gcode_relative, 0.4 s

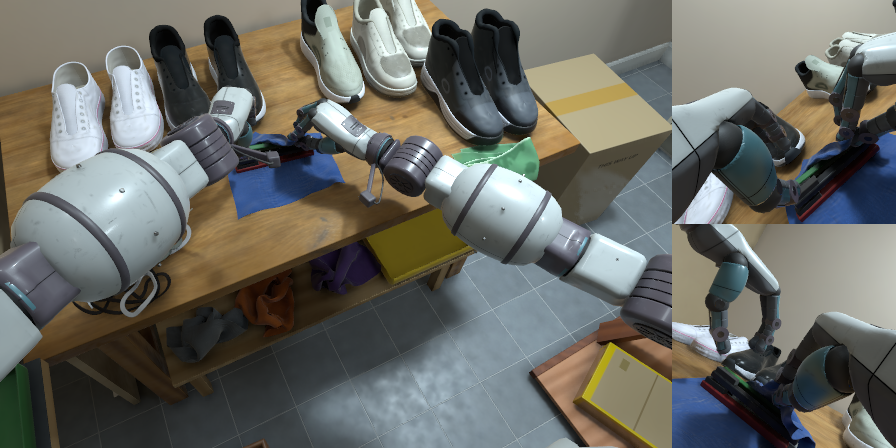R 792 -7 831, 65 41 -64, 61 24 76, 0, tips 21 47 155, 30 62 155, 6 59 154. L 813 94 858, 35 -16 -92, -84 39 -39, 44, tips 21 -26 153, 30 -90 154, 6 -90 154. Base. Camera 169 221 1495, 50 -25 -83, -43 -90 1

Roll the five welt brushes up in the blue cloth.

T2 G91 G1 X11.0 Y-5.4 Z4.4 A4.2 B7.3 C-9.4 S44.0
